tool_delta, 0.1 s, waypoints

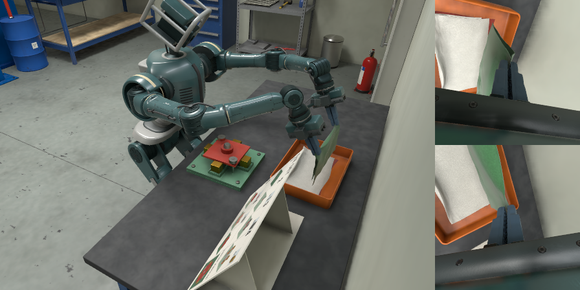R 318 638 850, 47 87 -16, 71 -48 -52, 3. L 432 640 1031, 34 87 -35, 78 -47 -41, 3. Base. Camera 819, 0 58 81, 100 1 0

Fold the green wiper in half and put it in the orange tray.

R496526532492500500503 L500526533492500499503 B500500500
